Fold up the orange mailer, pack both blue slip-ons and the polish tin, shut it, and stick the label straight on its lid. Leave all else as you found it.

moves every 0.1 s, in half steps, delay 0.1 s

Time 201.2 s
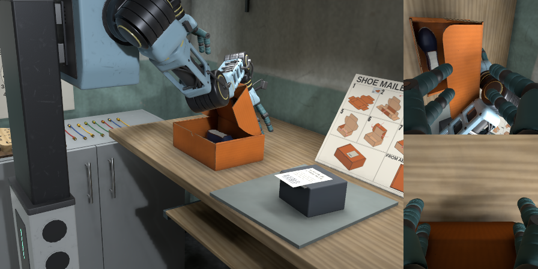C518 R547607603528594518554500416112t518434631i519566631m481567631r481436632e507562520 L501550599546584529571446545044t519530631i519470631m481471631r481529631e432520642

Rr500499500
Rr500499500
hold
hold
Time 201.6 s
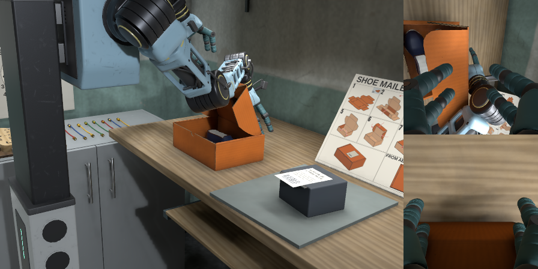C518 R547607603528594518554500416112t518434631i519566631m481567631r481435631e507562520 L505550603548582531569443544044t519530631i519470631m481471631r481529631e430520642

hold
hold
Rr500499499 L500498494
hold
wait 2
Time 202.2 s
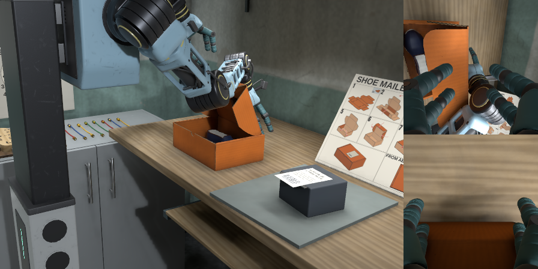C518 R547607603528594518554500416112t518434631i519566631m481567631r481434631e507562520 L505550602548582531569443544044t519530631i519470631m481471631r481529631e430520642

L521506520t500502500i500498500m500497500r500503500
L546516540t500504500i500496500m500495500r500505500
L565530557
L571538559
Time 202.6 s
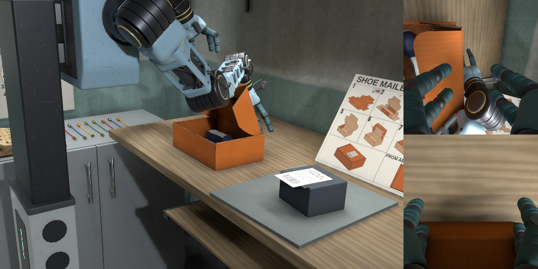C518 R547607603528594518554500416112t518434631i519566631m481567631r481434631e507562520 L509551606548582530569443544049t519533631i519468631m481468631r481532631e430521642

L562540548m500499500
L546536534
L522532516
L504526501
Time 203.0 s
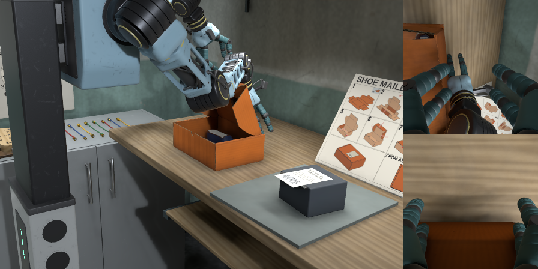C518 R547607603528594518554500416112t518434631i519566631m481567631r481434631e507562520 L518557614548582530570443544052t519534631i519466631m481466631r481534631e431523642

L491520491500500500500
L482518485499498502500
Rr500500501 L473522479496498507500
L467528472492500512500
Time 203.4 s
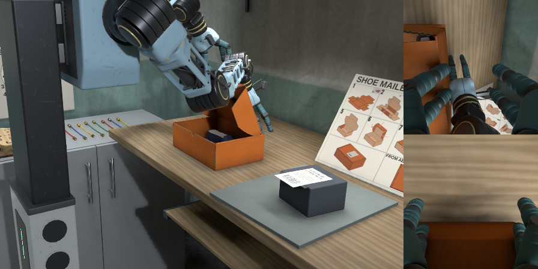C518 R547607603528594518554500416112t518434631i519566631m481567631r481434631e507562520 L517561613548583530569443544051t519534631i519467631m481467631r481534631e431525642

L465536467490500518500i500498500m500498500
L462542462487500519500i500494500
L463550460487500521500i500490501m500490501
L465556461486500523500i500483503m500484503
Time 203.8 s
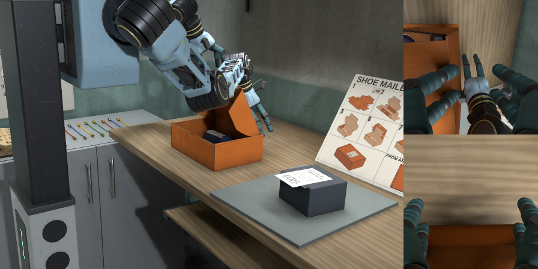C518 R547607603528594518554500416112t518434631i519566631m481567631r481434632e507562520 L512564609541587526573451547038t519534631i519480628m481480628r481534631e431526642

L464560463486500523500i500476504m500476504
L469542467487500519500i500484501m500484501
L468536468488500517500
L470532471491500516500i500494500m500494500
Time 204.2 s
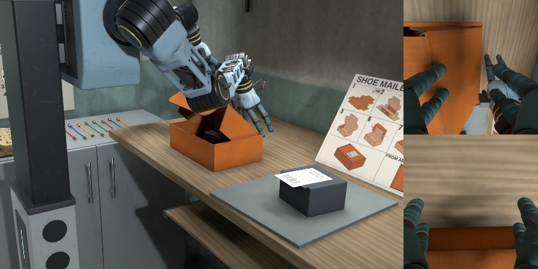C518 R547607603528594518554500416112t518434631i519566631m481567631r481434632e507562520 L506573603530593519579464551058t519534631i519461631m481461631r481534631e431529641

L474534477491500516500i500498500m500497500
L480536483491500516500i500500501m500499500
L489538490492500512500i500502500m500504500
L497536495495500509500i500504500m500507500
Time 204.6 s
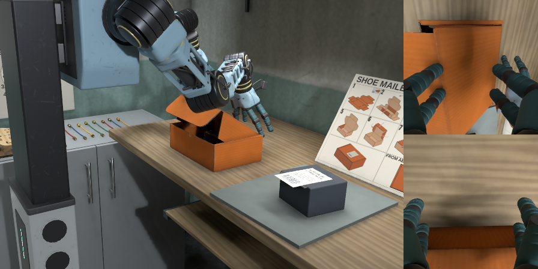C518 R547607603529594519554500416112t518434631i519566631m481567631r481434632e507562520 L502579600522596514581474552060t519534631i519458631m481458631r481534631e432531640

L503534499496500505500i500506500m500508500
L508530503497500503500i500507500m500508500
L508520503i500506500m500507500
Lm500507500
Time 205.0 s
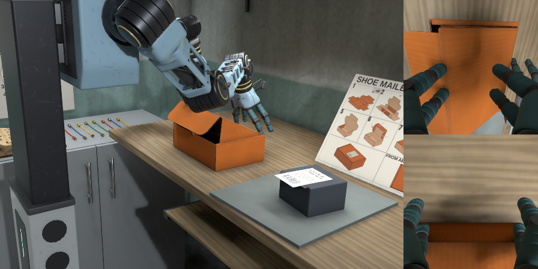C518 R547607603529594519554500416112t518434631i519566631m481567631r481434632e507562520 L502584600518598512582478553055t519534631i519464631m481463631r481534631e432533640

Rr500500499 Li500504500
Lm500507500
Li500505500
hold
L503492499503500499500m500507500
L502476494503500497500i500505500m500507499
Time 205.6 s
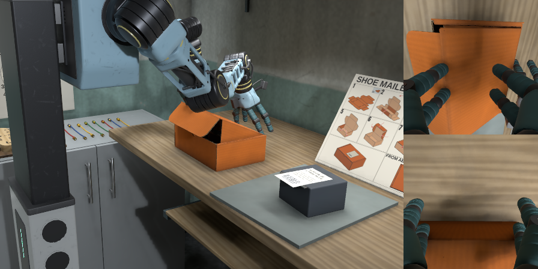C518 R547607603529594518554500416112t518434631i519566631m481567631r481435631e507561520 L502585600518598511582479553053t519534631i519465631m481464631r481534631e432534640

L501454490504500495500m500507499
L495434484504500493500i500501500m500502500e509470505
Rr500498499 L488426479507500492500i500499500m500498500
L480426477508500490500i500497500m500496500
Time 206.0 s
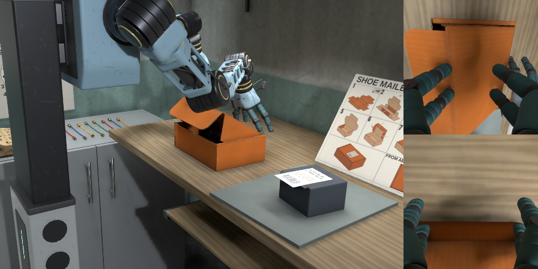C518 R547607603528594518554500416112t518434631i519566631m481567631r481435631e507562520 L503579599520597512582477553049t519534631i519469631m481470631r481534631e433532640

L482442479507500492500
L487464487
Rr500499500
hold
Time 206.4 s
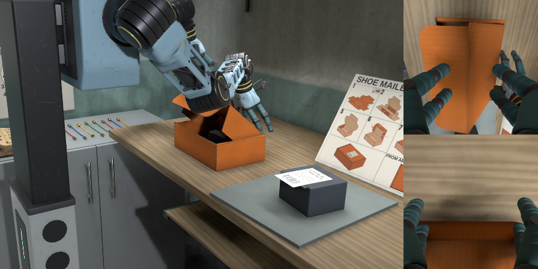C518 R547607603529594518554500416112t518434631i519566631m481567631r481434631e507562520 L500569597524596516581471552051t519534631i519467631m481467631r481534631e433528641

hold
hold
L486524485
L476548477
L479558480
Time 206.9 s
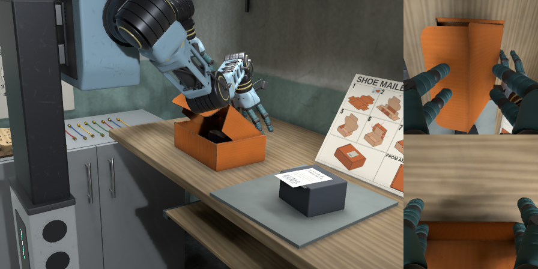C518 R547607603528594518554500416112t518434631i519566631m481567631r481433631e507562520 L500569596524596516581471552052t519534631i519466631m481467631r481534631e433528641

Rr500501500 L491552491
L503544499
L508536503501502498500
L511530504505502491500
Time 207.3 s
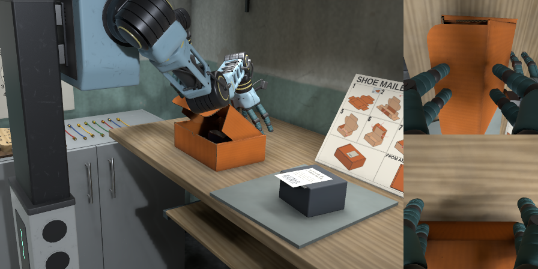C518 R547607603528594518554500416112t518434631i519566631m481567631r481434631e507562520 L498578594524596516581471552052t519534631i519466631m481466631r481534631e432531640

Rr500499500 L513526504509500486500
L515524507
L518522510502500494500
L522520511497500503500
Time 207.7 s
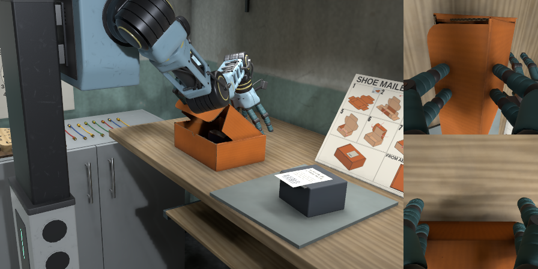C518 R547607603529594518554500416112t518434631i519566631m481567631r481434631e507562520 L500583596529594519579465550052t519534631i519466631m481466631r481534631e432533640

L522520511496500507500m500499501
L516514508496500507500
hold
hold
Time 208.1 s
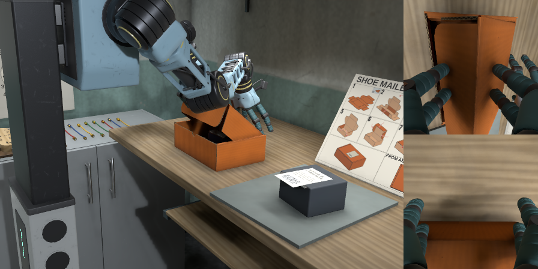C518 R547607603529594518554500416112t518434631i519566631m481567631r481434631e507562520 L503586597527595517580468551052t519534631i519466631m481466631r481534631e432534639

Lm500501500
hold
Rr500500501 Lm500502500
L503506499500500500500
Rr500501500 L504514499499500502500
L505524497
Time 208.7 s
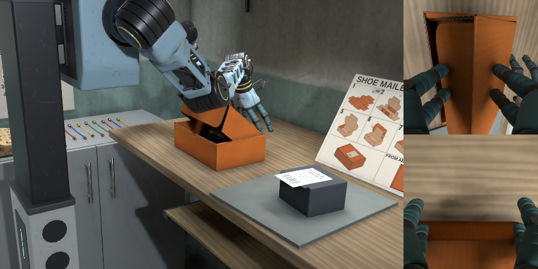C518 R547607603528594519554500416112t518434631i519566631m481567631r481433631e507562520 L504586598526595516580470551053t519534631i519466631m481465631r481534631e433534639

L501532496503500497500
L497538495508500490500i500501499m500502499
L492542491510500482500
L489542490513500479500
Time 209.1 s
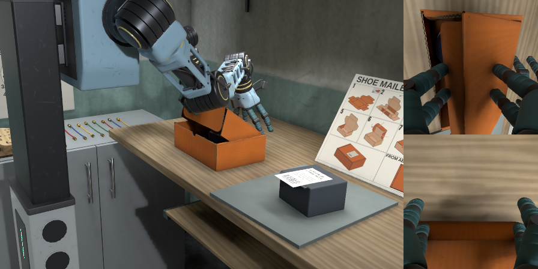C518 R547607603528594518554500416112t518434631i519566631m481567631r481434631e507562520 L504591598526595517580469551053t519534631i519465631m481465631r481534631e433536639

L485544489514500477500i500502500m500503500
L487536489513500481500
hold
L497512495r500499500
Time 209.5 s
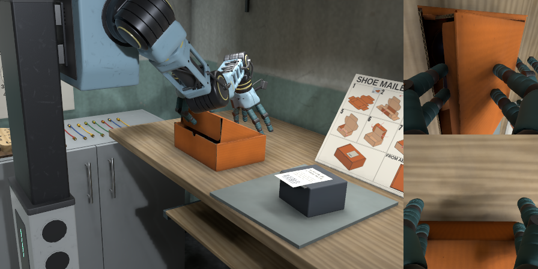C518 R547607603529594518554500416112t518434631i519566631m481567631r481434631e507562520 L502597597537590524576456548054t519535631i519465631m481465631r481535631e430540638

Lm500504500
Lt500497500i500505500m500505500r500495500
Lt500494499i500510499m500510499r500490499
R501496498t500506500i500494500m500494500r500506500 L499500497i500509499m500509499
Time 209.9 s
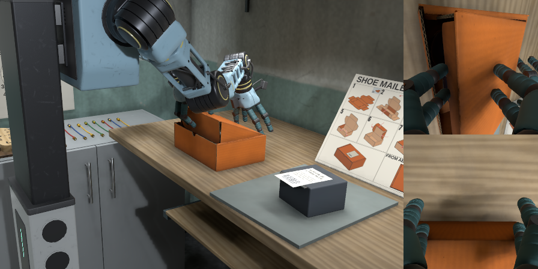C518 R547607603529594518554500416112t518434631i519566631m481567631r481434631e507562520 L502598596539589525575453547054t519535631i519465631m481465631r481535631e429541638

R506480502t500512500i500488500m500488500r500512500 L486500491497500503500
R512458502t500511500r500512500 L472498482496500507500i500505499m500506499r500492499
R514426496t500511499i500490499m500490499r500511499 L460496474487500521500t500497500i500502500m500503500r500495500
R515402480498496499500t500511500i500490500m500490500r500511500e529482495 L457496471479500531500t500498500i500501500m500501500r500496500
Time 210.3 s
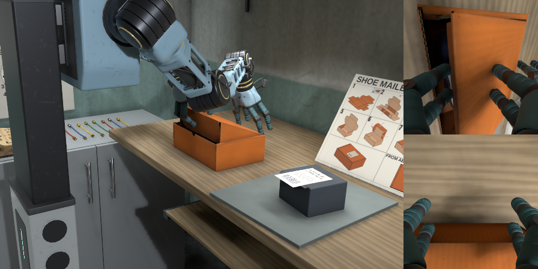C518 R548605604528594519554500416095t519445632i519556632m481557632r481444631e508561521 L501598596538589524575454548048t519533630i519469631m481469631r481533631e429541638

R517402442494480500500t500511500i500489500m500489500r500512500e540498467 L462508475477500537500t500499500i500499500m500499500r500497500
R520420401485462501500t500512500i500489500m500488500r500512500 L469524479479500533500t500500501m500499500r500498500
R520442370480448502500t500511500i500489500m500489500r500512500 L480536483485500525500
R518460352476440503500t500511500i500489500m500489500r500512500 L485540487t500497500i500503500m500502500r500494500
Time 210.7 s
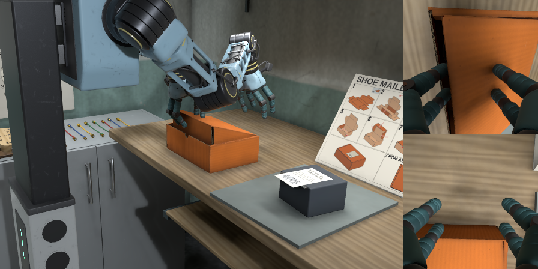C518 R550591597527594519561498421070t519458631i519545631m481545631r481457631e513561517 L494599592524596515581472551053t519535631i519466631m481466631r481536631e429540639

R516470345478440503500t500505500i500489500m500489500r500506500 L491536491t500492499i500509499m500509499r500489499
R514478344478440503500t500505500i500495500m500495500r500505500 L493530496t500491498i500512498m500511498r500487498
R514484343480442502500i500495500m500495500r500504500e544506373 L496522499t500491499i500513498m500512498r500486498
R516490345480442502500t500504499i500495499m500495499r500505499e554484356 Lt500491499i500513498m500513498r500485497
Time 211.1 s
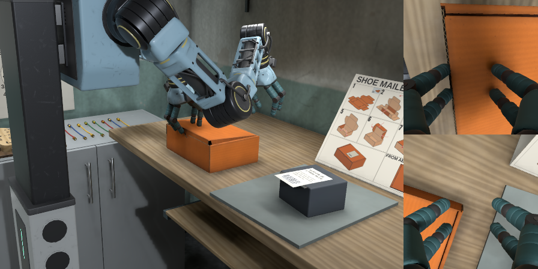C518 R552585577522596517581492441051t519467631i519534631m481534631r481466631e519566500 L493604590518598511582479552049t519533631i519468631m481469631r481534631e429542638

R518492346482444503500t500510498i500485497m500485497r500515497e560460339 L502506501i500509499m500508499r500488498
R516494345482444503500t500500499i500499500m500498500r500501500e556438327 L502488501t500495500i500506500m500505500r500492499
R513496346484446503500t500497501e541418320 L498464499t500497500i500503500m500503500r500496500
R508496343487448502500t500495501e519408321 L499440502499500502500i500503501
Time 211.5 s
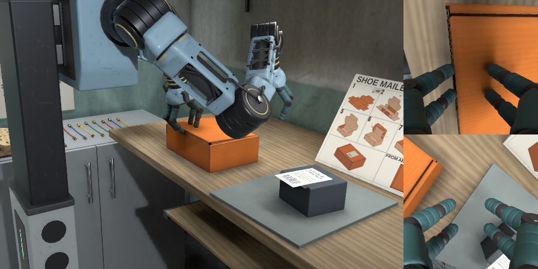C518 R555583550517598514596487474033t519475630i519524630m481525630r481476630e528562476 L492604590518598511583479552036t519526630i519474630m481475630r481525630e429542638

R502494341487450500500e495406325 L521428520497500508500t500507501i500492502m500492502r500508502
R499496337491450497500 L551432544493500515500t500509501i500489501m500489501r500511501
R498498360492458493500m500501500 L566450556491500516500m500490501
R500500411 L551470542492500512500i500495500
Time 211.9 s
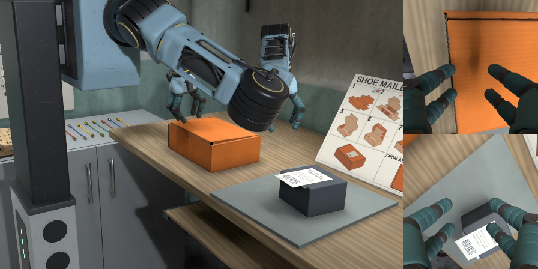C518 R557583525515598512599485502044t519470631i519530631m481529631r481470631e529548447 L495595593514598510583482553043t519530631i519471631m481471631r481529631e431538639

R499500458496486499500
hold
hold
hold
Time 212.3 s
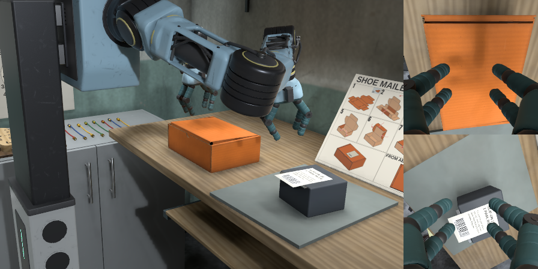C518 R557583514515598512598483514044t519470631i519530631m481530631r481470631e525539436 L502591598509599506584489553052t519534631i519466631m481466631r481534631e434536638

hold
R497500465500488494500 L520490517497500503500
R495504433498478487500 L544484538495500509500
R491510406496464473500e450296422 L563476557492500512500
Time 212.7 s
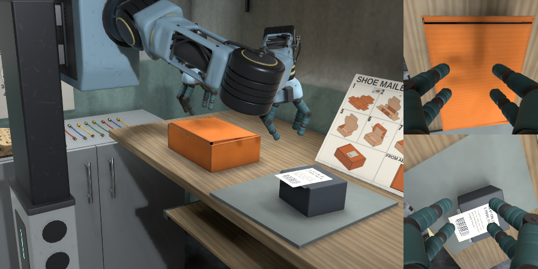C518 R557583513515598512597483515044t519470631i519530631m481530631r481470631e525537434 L502591598509599506584489553052t519534631i519466631m481466631r481534631e434536638

R484516396496458463500e434254444 L572472562489500513500
R479528405497460463500e437290475 L561474556491500509500
R480548434500472475500 L540482539494500506500
R484562465
